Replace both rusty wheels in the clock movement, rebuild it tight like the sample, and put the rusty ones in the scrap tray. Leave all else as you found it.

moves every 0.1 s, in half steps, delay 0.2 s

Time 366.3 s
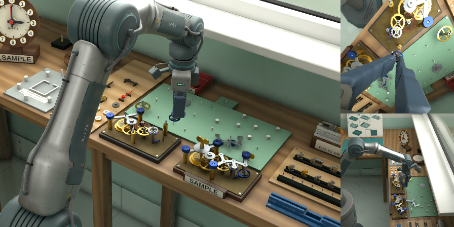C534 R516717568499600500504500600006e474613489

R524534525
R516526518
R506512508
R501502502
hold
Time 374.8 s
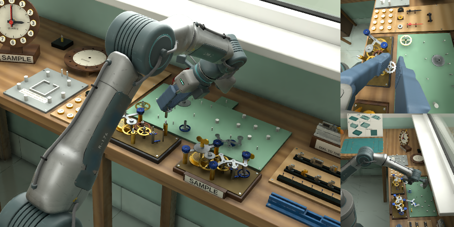C534 R508718581443579524569529567018e491626496

R510512513
R502502503
hold
hold
hold
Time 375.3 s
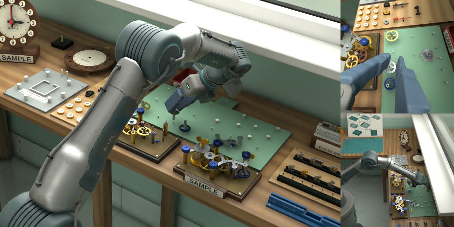C534 R513724588446579529573528562018e495632501

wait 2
R497502500
R497506500
R496508498
R498506497
R499504498
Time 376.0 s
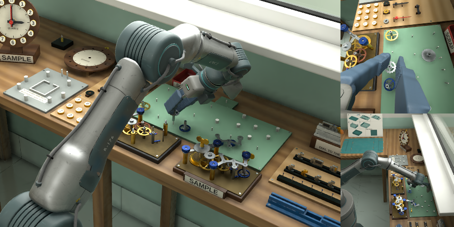C534 R512726588445579529573528563018e495633501

R499504498
R497504500
hold
hold
hold
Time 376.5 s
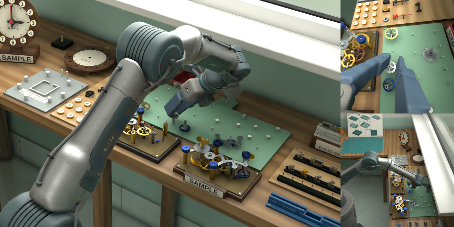C534 R513727588446579529573528563018e495633501

hold
hold
R497496500
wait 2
R496502498
R496508498
hold
R497500500498500501510
R497498500500500500505
hold
